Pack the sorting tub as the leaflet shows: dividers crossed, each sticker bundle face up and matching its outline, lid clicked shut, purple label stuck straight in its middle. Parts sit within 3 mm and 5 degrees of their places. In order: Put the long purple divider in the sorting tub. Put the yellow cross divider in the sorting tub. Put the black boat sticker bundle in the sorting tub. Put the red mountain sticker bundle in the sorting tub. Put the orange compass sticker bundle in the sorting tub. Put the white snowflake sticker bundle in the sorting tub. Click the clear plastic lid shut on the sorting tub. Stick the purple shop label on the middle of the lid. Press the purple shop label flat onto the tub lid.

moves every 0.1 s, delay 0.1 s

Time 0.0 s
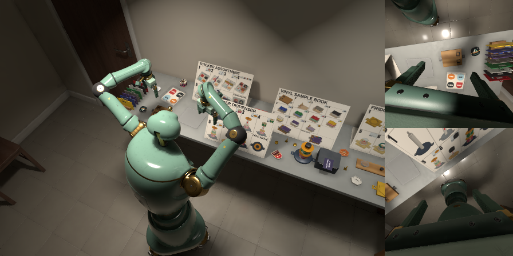C552 R501787492500600499569499427110e534745428 L412795560500600499431501573110e353745517

hold
L500500499 B501500500
B504500501
B507501501
B511502502
B514502503
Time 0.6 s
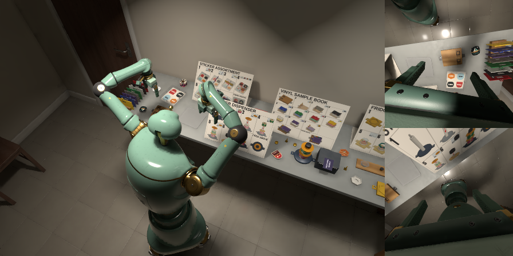C552 R503787494500600499569499427110e536745430 L413795561500600499431501573110e354745518

R500499500 B517502503
R500499499 L500499500 B520503504
B522503505
B524503505
B526503505
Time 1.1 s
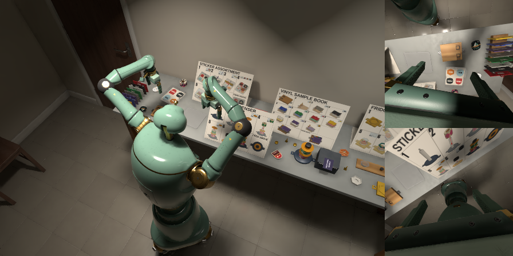C552 R509787504500600499570499429110e543745441 L418795571500600499430501571110e361745526

B528504505
B528504505
B528504505
B528504505
B527503505
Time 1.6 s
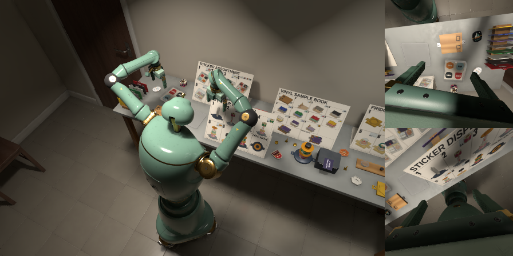C552 R517787518500600499571499430110e553745456 L425795583500600499429501570110e368745537

B525503505
B523503504
B521503504
B519503504
B516502503
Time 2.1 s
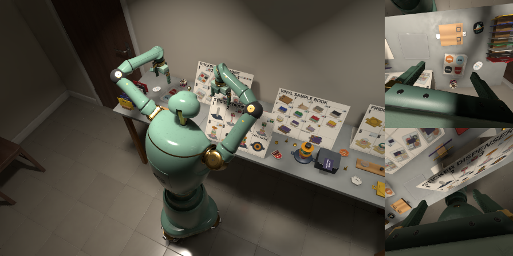C552 R523787529500600499573499431110e560745467 L430795592500600499428501569110e374745546

B513501502
B509501502
B505501501
hold
hold
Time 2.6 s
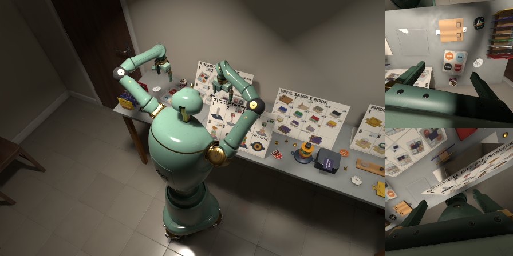C552 R525787533500600499573499432110e562745471 L432795596500600499427501569110e376745549

hold
hold
hold
hold
L499501500
L496505500499500498500
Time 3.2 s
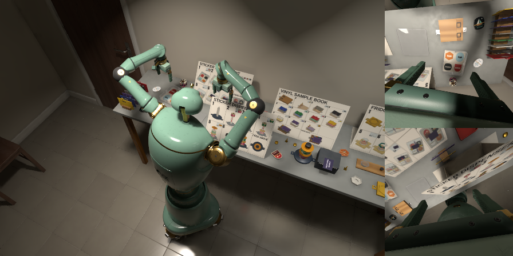C552 R525787533500600499573499432110e562745471 L432795596500600499427501569110e376745549

L494510501498500496500
L492515502497501495500
L492521502496502494500e485527507
L496527501496504493500e484534510
L501532500495506492500e486539512
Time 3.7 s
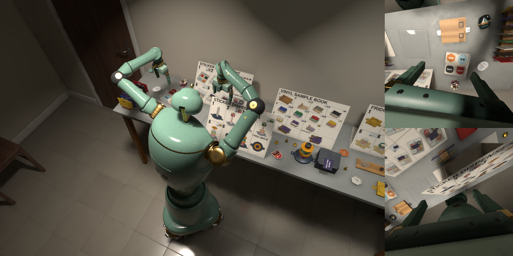C552 R525787533500600499573499432110e562745471 L428804596510599494429511570110e370754550

L508536499494508491500e491543516
L517538497494511491500e497545520
L527539494495514492500e504545524
L537536490497518493500e512545528
L545532488499521494500e521539531
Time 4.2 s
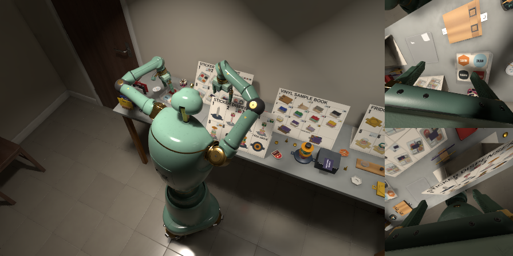C552 R525787533500600499573499432110e562745471 L437824595523595480448529580110e367778560

L550526485501523495500
L551520483502525496500e535527532
L551514482505526498500e540516531
L548509482508526499500e544503528
L543504483510525501500e543494524
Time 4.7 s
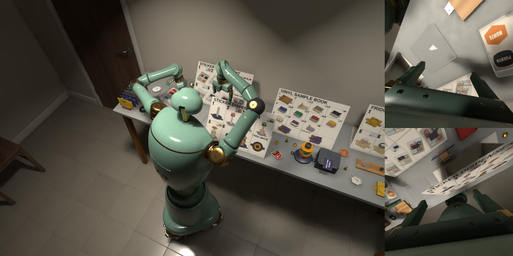C552 R525787533500600499573499432110e562744471 L464836587519595474492528596110e384794578

L537501485511523502500e543489520
L530499488512521503500e539485515
L523497491512518504500e533481510
L518496493511516504500e528481507
L513497496510513503500e521483504
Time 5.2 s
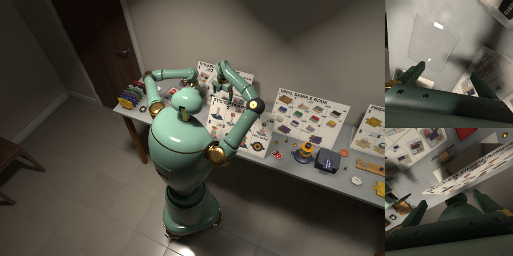C552 R525787533500600499573499432110e562744471 L482837580505599489531509595110e406787588

L509497499508509502500e516484501
L506497500506506502500e511490501
Le507494500
hold
hold
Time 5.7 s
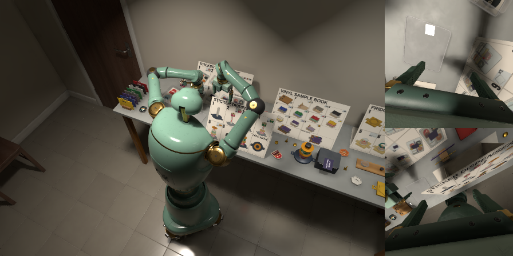C552 R525787533500600499573499432110e562745471 L486836580500600500543500590110e414781589

hold
L500499499
L500499499500501500500
L500499499500501500460
L509504498500500500460
L523510495500500500460
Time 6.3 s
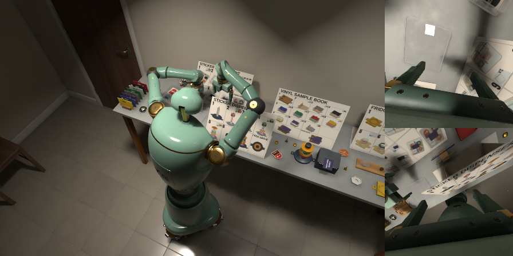C552 R525787533500600499573499432110e562744471 L486836580500600500544500590095e414780589

L538514490500500500460
L550516486
L557514482501500499500
L560512480
L561509478
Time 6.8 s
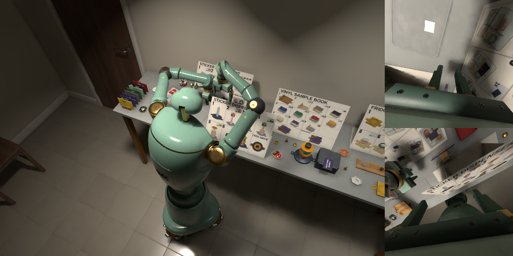C552 R525787533500600499573499432110e562744471 L508843574499600500544501590030e438782590

L561507476
L558505476
L553503478
L544501481
L535500485
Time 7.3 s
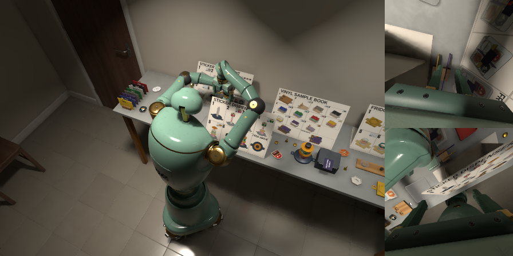C552 R525787533500600499573499432110e562744471 L540848562499600499543501590030e470785578

L522499490
L508499496501500499500
hold
L500500500
hold
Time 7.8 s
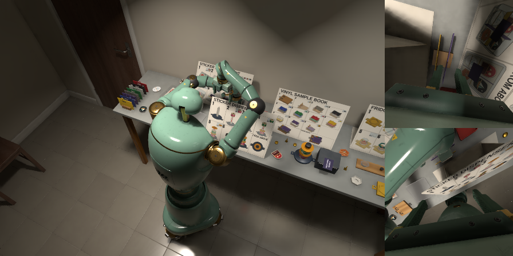C552 R525787533500600499573499432110e562744471 L550848558500600500544500590030e479786572

hold
L498505499
L496513497500500499500
L497517497
L498517498500500500492
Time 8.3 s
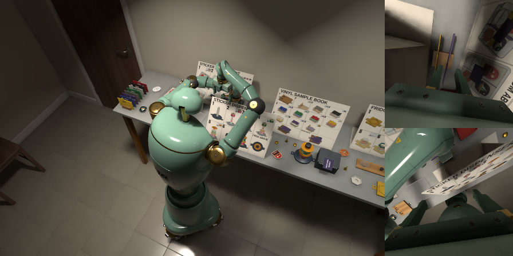C552 R525787533500600499573499432110e562744471 L549851557500600500543500590030e479788572

L499516499
L500514500
L500509500
L500503499
L499500499
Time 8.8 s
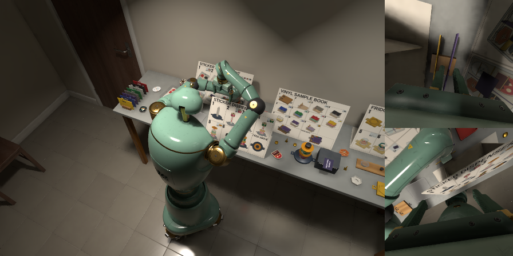C552 R525787533500600499573499432110e562744471 L549859557500600500543500590022e479793572

L499500499500500500478
hold
L500499500
hold
hold
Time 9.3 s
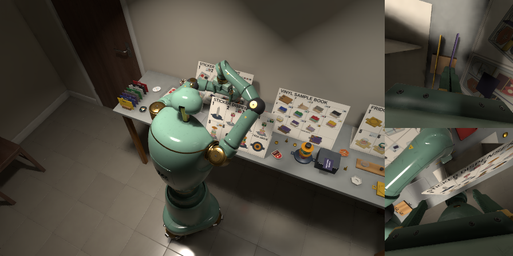C552 R525787533500600499573499432110e562744471 L549859557500600500543500590001e479793572

hold
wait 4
R499496499 L499492499
R499493499 L499485499
R499494499 L499479499
L498474501500499500500
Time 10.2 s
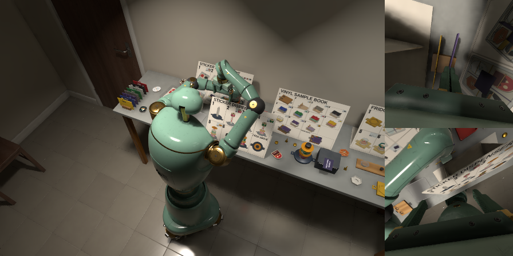C552 R525785533500600499573499432110e562743471 L549856557500600500543500590001e479791572

L490464505500495500500
L480456510500492500500
R499499500 L471453515500488500500
L464454519500485500500
L458460522499483500500
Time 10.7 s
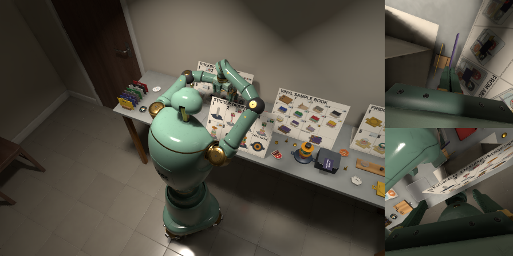C552 R525785533500600499573499432110e562743471 L539833562501600501530499595001e466774579

L454467525499482500500
L449476528499482501500
L445486529499483501500
L445494529500483501500
L444498530500483501500
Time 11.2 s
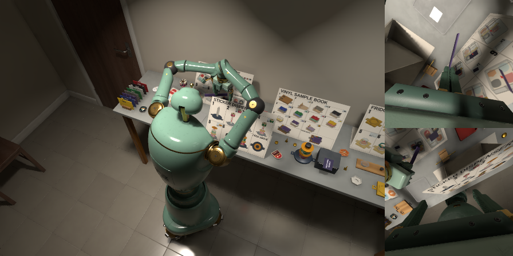C552 R525785533500600499573499432110e562743471 L515820575502600500501500600001e443766586

L444500530499484501500
L443500530499484501500
L444501530500484501500
L444501530500484501500
L444503530500483501500
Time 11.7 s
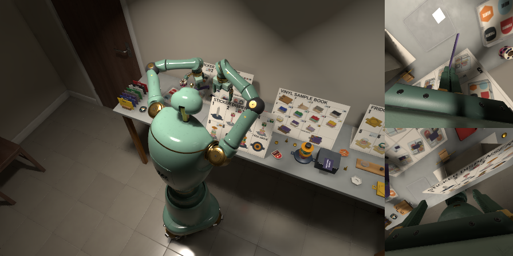C552 R525785533500600499573499432110e562743471 L485820591501600500471500596001e412770587

L445506530500483501500
L446514529500483501500
L449524527500482501500
L454534525500483501500
L458541523500483501500
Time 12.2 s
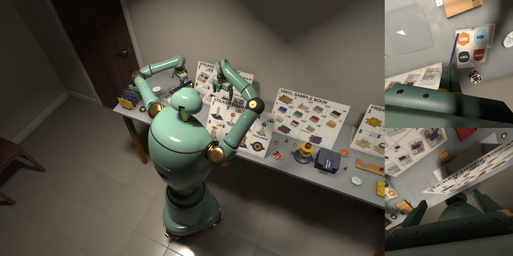C552 R525785533500600499573499432110e562743471 L456826607501600500442501581001e389781580

L462543520500484500500
L466541518500486500500
L474532514501489501500
L482522509501492501500
L491511504
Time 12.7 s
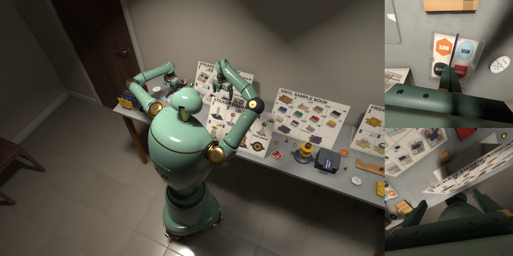C552 R525785533500600499573499432110e562743471 L437847617500600500422500562001e379790574

L497503501
hold
hold
L500500500
L501502501498499501500
L502504501497499501500
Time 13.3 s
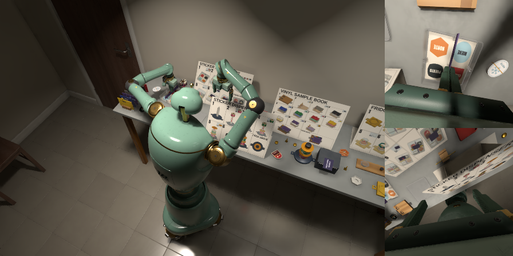C552 R525785533500600499573499432110e562743471 L435850618500600500420500560001e378791573

L502504501497500501500
L501504501498500501500
L501504500499500501500
L501504500
L502502502
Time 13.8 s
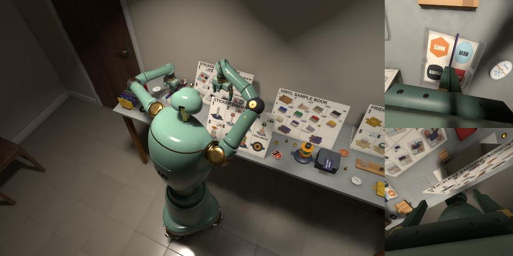C552 R525785533500600499573499432110e562743471 L436853619498600496419501559001e381790576

L502502502501500499500
L501503501502500498500
L500503500503500498500
L500503499502500498500
L499503499
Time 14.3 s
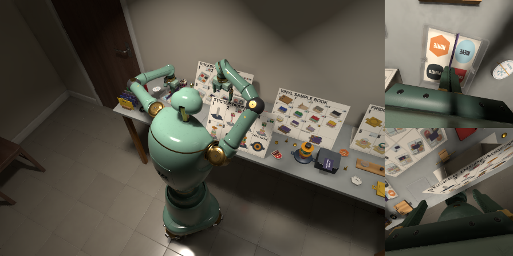C552 R525785533500600499573499432110e562743471 L436854620500600498419501559001e381790576

L499504499
L500505499
L500505499
L500505500
L500505500
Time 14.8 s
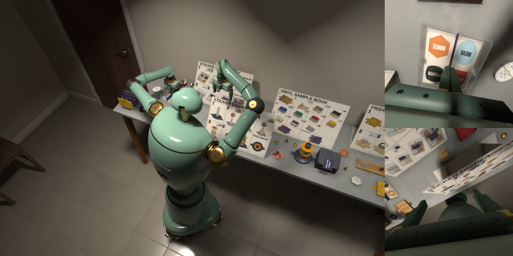C552 R525785533500600499573499432110e562743471 L436857620501600498419502559001e380791575

L500505500
L499505499
L499505499
L500505499
L500500500
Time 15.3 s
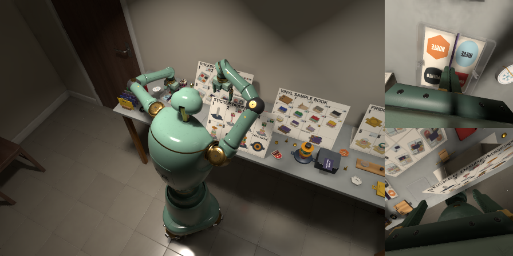C552 R525785533500600499573499432110e562743471 L436860620501600499419501559001e381791576

hold
hold
hold
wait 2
R500497500 L500500499500500500515
R500486499
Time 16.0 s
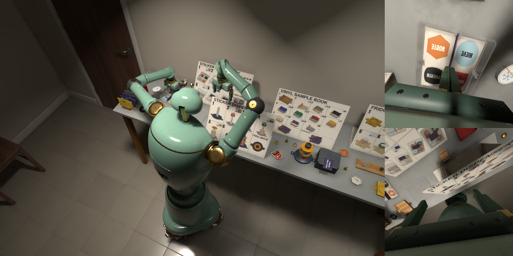C552 R525785533500600499573499432110e561743471 L436860620501600498419501559004e381791576

R499475499 L500498500
R499472499 L500488500
R499476499 L501476499
R500486499 L509467493500504500500
L520464486500509500514
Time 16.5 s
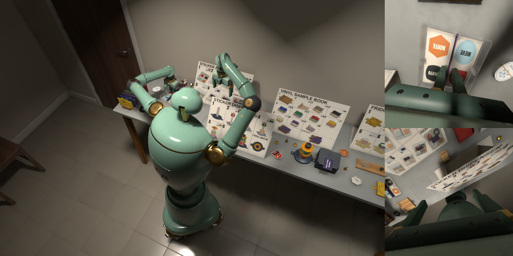C552 R525773533500600499573499432110e556737469 L437853619501600499420502560016e380790575

L536474477500515500500
L549488468500519501500
L555496464500520501500
L556499463500520500500e538486519
L555500463500521499500
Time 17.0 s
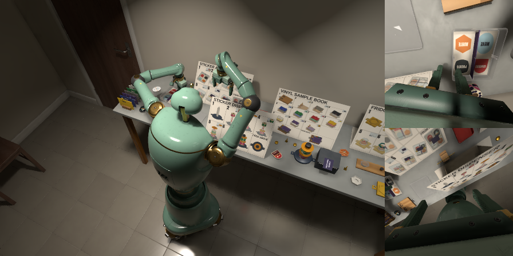C552 R525773533500600499573499431110e555737469 L460844604500600499442501582030e394784583

L555499463500521499500
L556499463500520500500
L555500463500520500500
L555500463500521499500
L555500463500520499500
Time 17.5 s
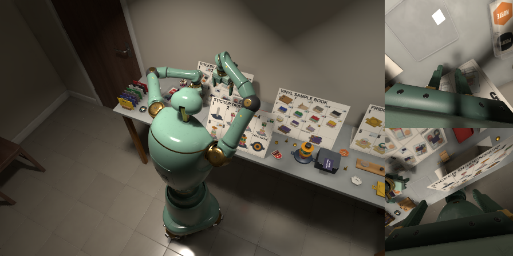C552 R525773533500600499573499431110e555737469 L490844585499600500478500597030e422779590

L556499463500520499500
L556500463500520499500
L556500463500521499500
L556500463500521500500
L555502464501520499500
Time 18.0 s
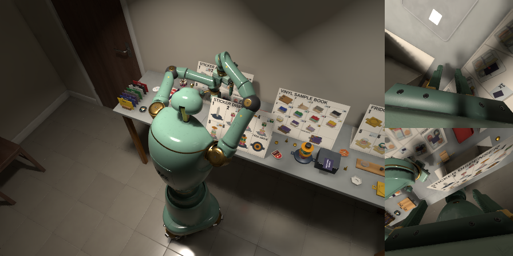C552 R525773533500600499573499431110e555737469 L518844567499600500512500599030e449779587

L550505467501519499500
L538508474500515499500
L525509483500510499500
L512506492500505499500
hold
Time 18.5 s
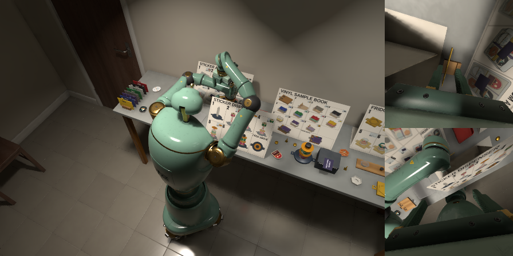C552 R525773533500600499573499431110e555737469 L541847552499600500542500591030e474784575

hold
hold
L500509499500501499500
L500517499
L500519500
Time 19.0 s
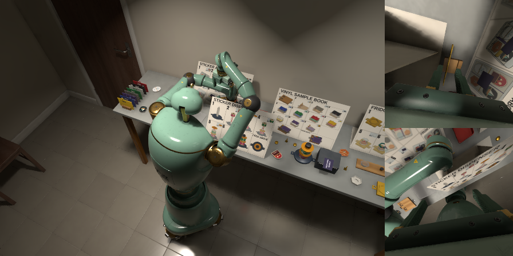C552 R525773533500600499573499431110e555737469 L542850551500600500543500590030e474787576

L500518500500500500492
L500516500
L500513500
L499508500
L500502500500500499500
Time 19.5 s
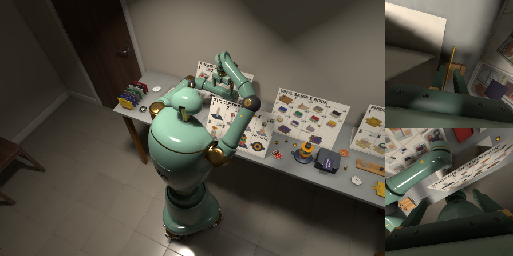C552 R525773533500600499573499431110e555737469 L542859552500600500543500590022e475791576

hold
L499499499
L499499499500500500478
hold
hold
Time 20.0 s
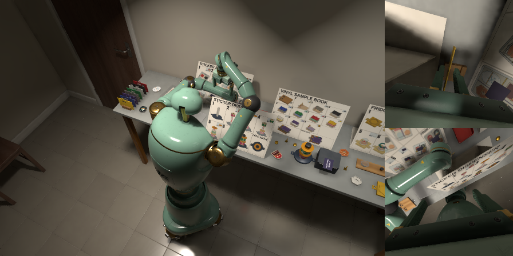C552 R525773533500600499573499431110e555737469 L542859552501600500543500590014e474792576

hold
hold
hold
L500493500
L500486500
L499478500
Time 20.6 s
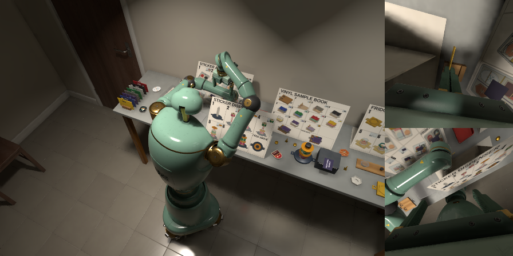C552 R525773533500600499573499431110e555737469 L542857552501600500543500590001e474791576

L496473501
L481474512500501500500
L464478523500502501500
L452485531500502501500
L447491534500502501500
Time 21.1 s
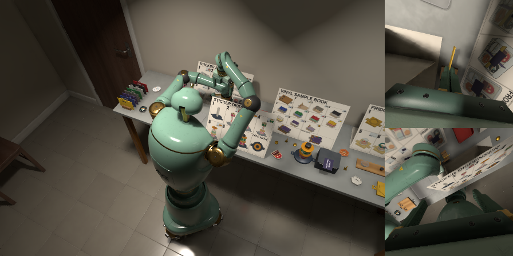C552 R525773533500600499573499431110e556737469 L531845559501600500545499589001e466783581

L445495535499503501500
L445496536499503501500
L444497536500503501500
L444499536500503501500
L445501535500502502500
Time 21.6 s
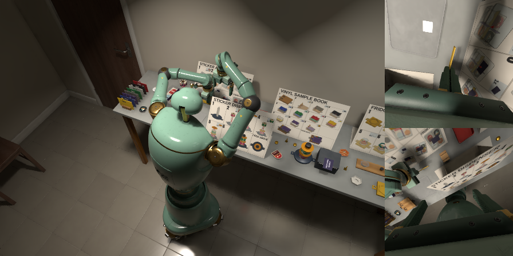C552 R525773533500600499573499431110e556737469 L501842578502600500550499587001e433783591

L444503536500502502500
L444504536500503501500
L444505536500503501500
L445506535500503501500
L445506535500502501500
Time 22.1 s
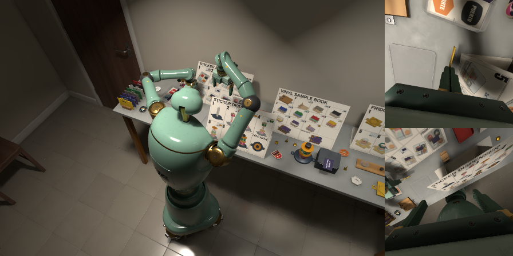C552 R525773533500600499573499431110e556737469 L471844597501600500554499584001e402788587

L444507536500502502500
L445507535500503501500
L451507531500503501500
L459506526
L466506522500501501500
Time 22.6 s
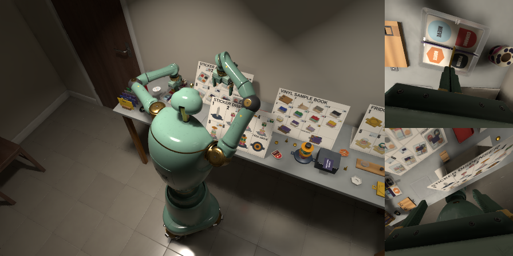C552 R525773533500600499573499431110e556737469 L441848617500600500558500581001e381792576

L471505519
L482502511501501501500
hold
hold
hold
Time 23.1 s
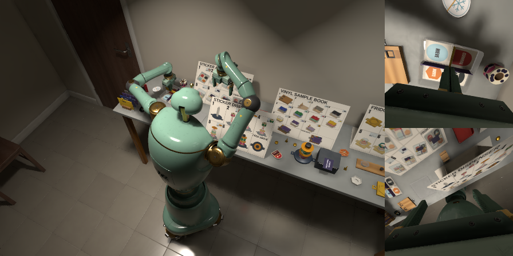C552 R525773533500600499573499431110e555737469 L433849622500600500559500580001e379792574

hold
hold
L500501500
L500503500501500501500
L500505499501500502500
L500505499501500502500
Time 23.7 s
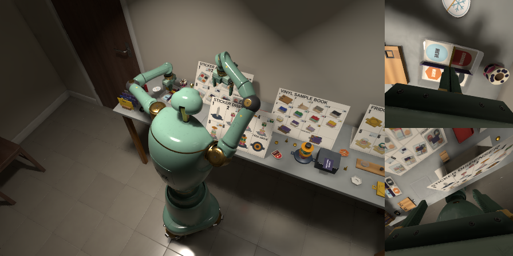C552 R525773533500600499573499431110e555737469 L433850622499600501559500580001e379792574

L501504499501500502500
L501504499
L501504499
L502502498500500499500
L502502498499500498500
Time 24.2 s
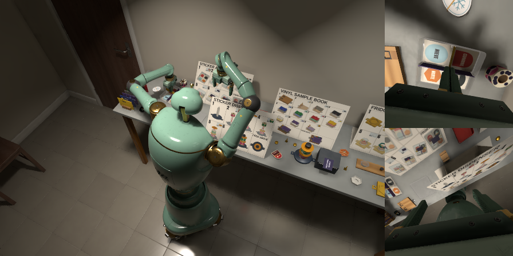C552 R525773533500600499573499431110e555737469 L433853622496600502559501581001e380792575

L501504499497500497500
L500503500
L500503499499500498500
L500504499
L499505500
